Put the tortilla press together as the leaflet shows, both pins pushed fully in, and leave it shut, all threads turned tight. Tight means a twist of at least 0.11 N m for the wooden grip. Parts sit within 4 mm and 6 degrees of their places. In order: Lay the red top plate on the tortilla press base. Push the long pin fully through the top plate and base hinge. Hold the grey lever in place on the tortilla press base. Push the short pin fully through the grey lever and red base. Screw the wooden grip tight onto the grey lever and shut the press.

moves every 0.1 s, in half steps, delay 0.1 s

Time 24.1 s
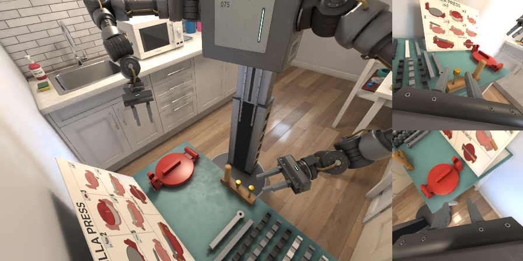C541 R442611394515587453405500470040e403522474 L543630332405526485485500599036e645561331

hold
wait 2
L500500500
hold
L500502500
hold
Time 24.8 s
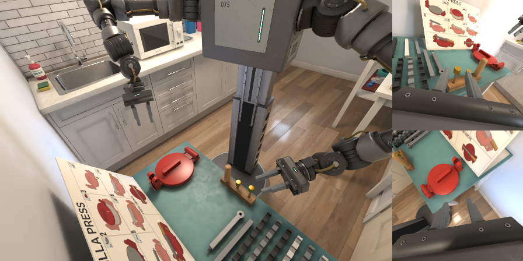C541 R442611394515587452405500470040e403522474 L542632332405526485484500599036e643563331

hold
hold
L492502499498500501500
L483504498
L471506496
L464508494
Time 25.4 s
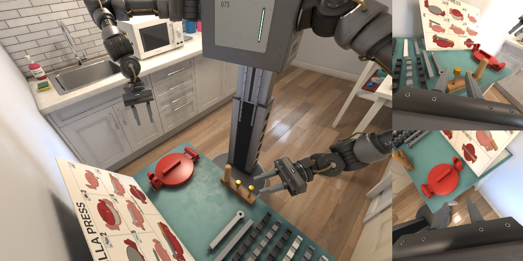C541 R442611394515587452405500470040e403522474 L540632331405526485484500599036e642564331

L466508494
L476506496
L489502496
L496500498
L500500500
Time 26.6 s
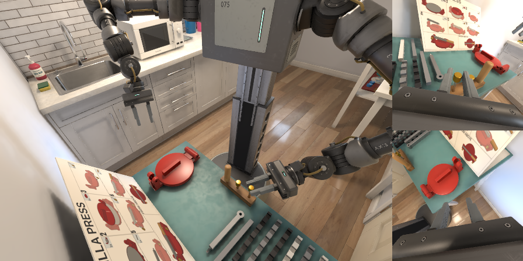C541 R442611394515587452405500470040e403522474 L534634330405526485484500599017e637567330

hold
L500492500
L500478500
L500454500
L501428502
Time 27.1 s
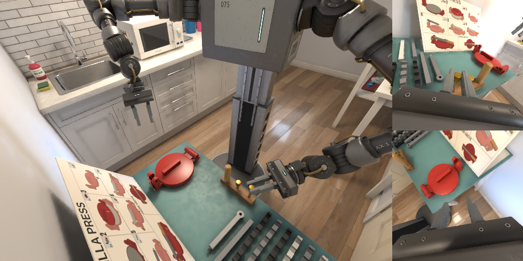C541 R442611394515587452405500470040e403522474 L534632330405526485484500599017e638566329

L498414504506498501500e530444493
L494418508514496498500e525446492
L486440514530490496500e512460493
L478470521546484493500
L472492529559476490500
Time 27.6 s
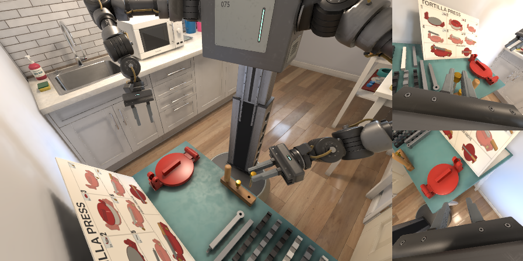C541 R442611394515587452405500470040e403522474 L533615332406529484481491598017e644554328

L469504531565472490500
L469506531565468490500
L472508532565466490500
L470508533565464490500e448498476
L470508533562462490500
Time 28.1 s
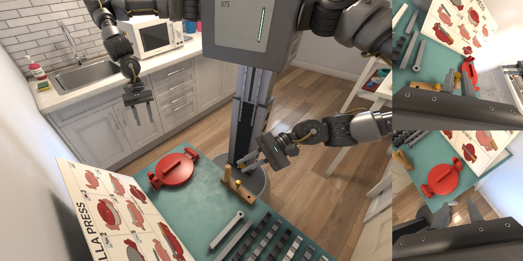C541 R442611394515587452405500470040e403522474 L526615339413546482457446572017e637555325

L470506533562458490500
L472506532559456490500
L472506532558454491500
L472508532555454491500e394458466
L473506530550454492500e377442468
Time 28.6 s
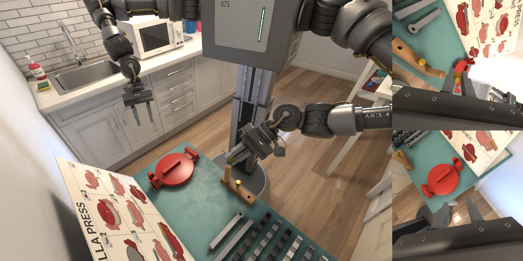C541 R442611394515587452405500470040e403522474 L519617347424562480435426518017e620553318

L476506528545456491500
L478506526540458492500
L479508525538458492500e346412496
L479516525538454492500e345432515
L480534522530460493500e387488521
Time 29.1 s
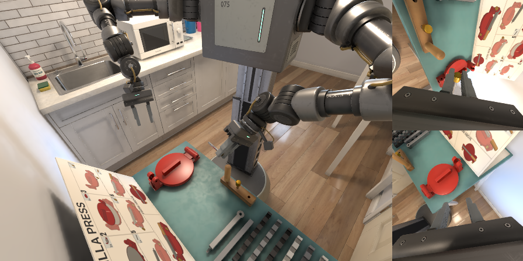C541 R442611394515587453405500470040e403522474 L512618354435574480434433466017e588537313

L483556520519474495500
L487578516510488497500
L490586513e532610513
L493590511503498500500e548618517
L493588511e539602522
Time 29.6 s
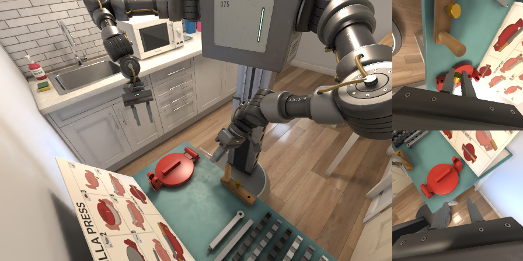C541 R442611394515587452405500470040e403522474 L508633358443579480440443444017e575547317

L492572509e521570519
L494548508
L497526505
L500510503
hold
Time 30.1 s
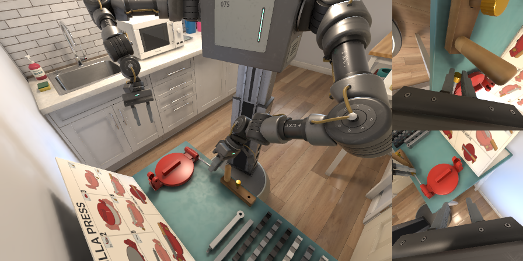C541 R442611394515587452405500470040e403522474 L506648360443579480441443443017e580563321

hold
L500500500
hold
hold
L498498501
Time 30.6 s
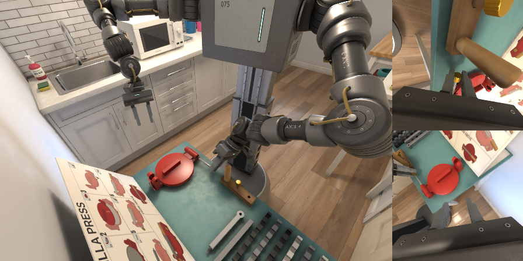C541 R442611394515587452405500470040e402522474 L506649360443579480441443443017e580563321

L495498504
L491498508498498501500
L484500516
L480500522
L476498525
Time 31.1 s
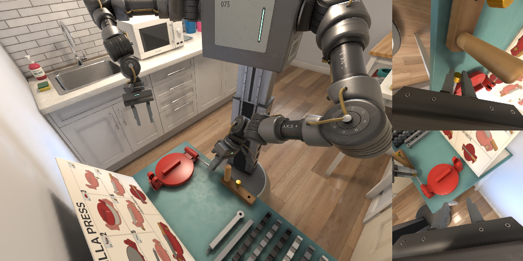C541 R442611394515587452405500470040e402522474 L504649362442579479441442443017e578565322

L476498525e465506514
L476500525
L476500525
L476500525
L476498525
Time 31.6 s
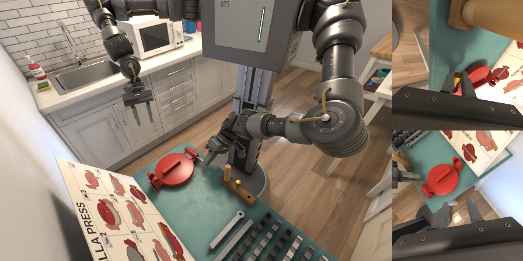C541 R442611394515587452405500470040e403522474 L498648368442579479441442443017e570567326

L476498525
L480500522e473512517
L486500517e477506514
L489498512
hold
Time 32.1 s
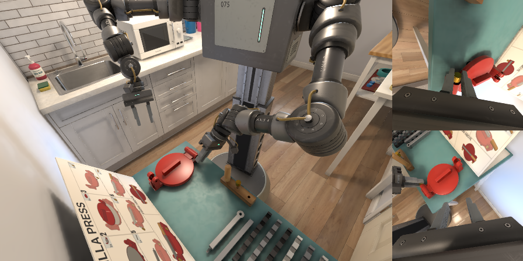C541 R442611394515587453405500470040e403522474 L493648373442579479442442443017e564570330

hold
hold
hold
L500500503502500499520
hold
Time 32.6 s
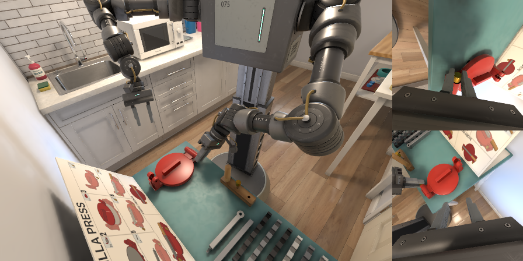C541 R442611394515587453405500470040e402522474 L493648374443579479441442443017e563571330

hold
hold
hold
hold
L500498500
L507490502
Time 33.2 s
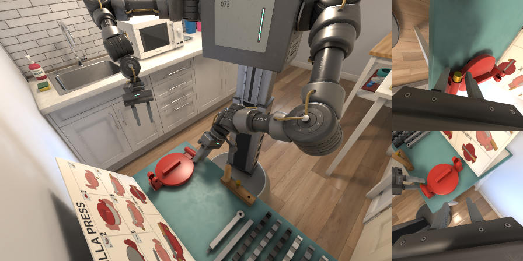C541 R442611394515587452405500470040e403522474 L493648374443580479441443443037e563571330

L517478502498502501492
L533462499496504498500
L539450488491512495500
L534450466481524487500
L525458445471536480500e486432470
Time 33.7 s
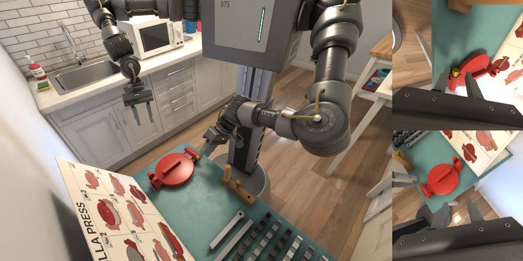C541 R442611394515587452405500470040e403522474 L499640373443580479437442449037e566570328

L518466428465546474500
L514470420463552471500
L514470418462556470500
L514468418462558470500
L514468420464556470500
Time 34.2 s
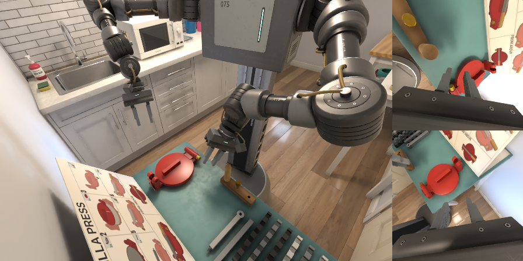C541 R442611394515587452405500470040e402522474 L503631353453585476412453505029e568548319

L513468419467556470500
L513468419469558469500
L513470419472558469500e526436484
L513472422472558469500
L515478425474556472500
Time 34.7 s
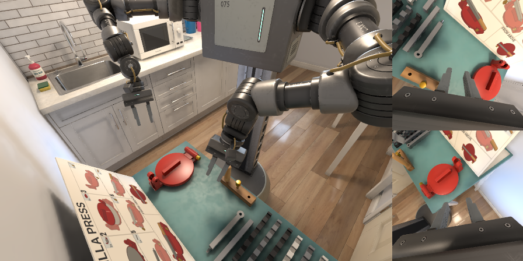C541 R442611394515587452405500470040e402522474 L506624335463589474417480552029e573536316

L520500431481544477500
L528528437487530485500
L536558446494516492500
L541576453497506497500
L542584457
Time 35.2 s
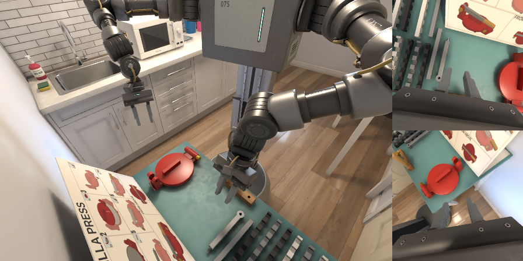C541 R442611394515587452405500470040e403522474 L514632318468591473434500575029e584536313

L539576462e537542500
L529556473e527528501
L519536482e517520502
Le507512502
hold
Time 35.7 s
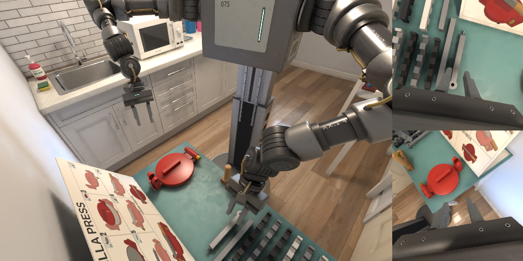C541 R442611394515587452405500470040e403522474 L520645312468591472434500575029e590543314

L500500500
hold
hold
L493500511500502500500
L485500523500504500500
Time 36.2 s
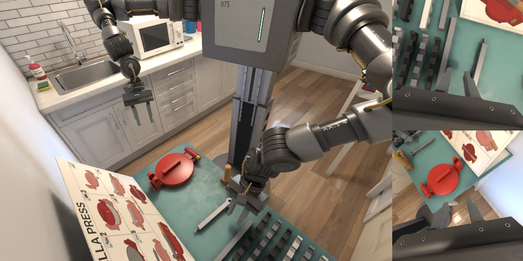C541 R442611394515587452405500470040e403522474 L520645312468591472434500575029e590543314

L475500539500508500500
L469502550500510500500
L472502544500508500500
L479500534500506500500
L489500517
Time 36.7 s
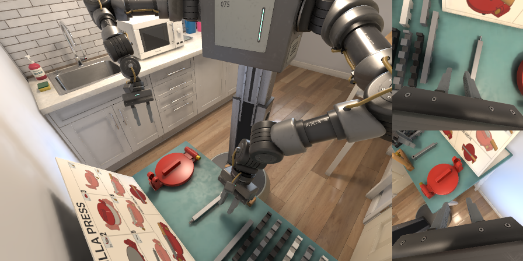C541 R442611394515587452405500470040e402522474 L514645322467591474439500579029e583545315

hold
hold
hold
L498500507
L492500515
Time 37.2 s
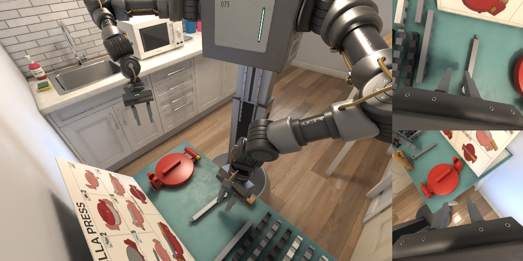C541 R442611394515587452405500470040e402522474 L513645323466591475439500580029e582546315

L483498530501502502500
L477498538
L480500535
L486500524
L492498512
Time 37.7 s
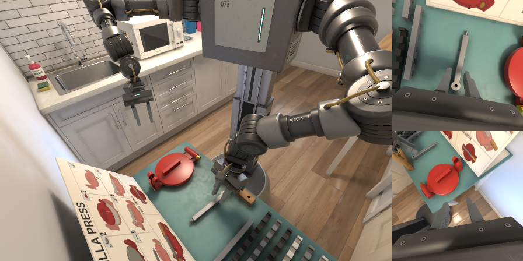C541 R442611394515587452405500470040e403522474 L509645330466591476440499580029e578547316

hold
L500500500
hold
hold
L499502498503500495500
L497506497508500488500
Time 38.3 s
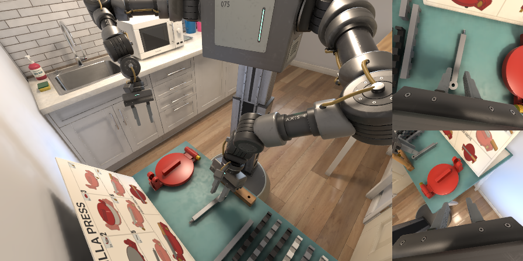C541 R442611394515587452405500470040e402522474 L508645331466591476440499580029e576547317

L495510494515500480500
L496516493519500476500
L498524494516498479500
L499530496511500485500
L500530500e478512511
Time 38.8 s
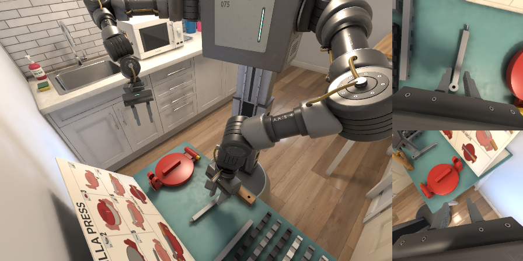C541 R442611394515587452405500470040e402522474 L507648329480597486440499580029e569546319

L502524499500500497500
L500514500
hold
L500500500
hold
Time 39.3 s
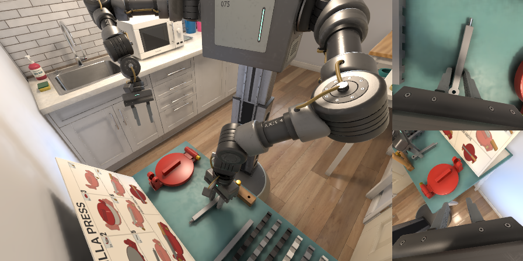C541 R442611394515587452405500470040e403522474 L507654329483598488440499580029e566549320

hold
L502500499500500500472
hold
L500500500
hold
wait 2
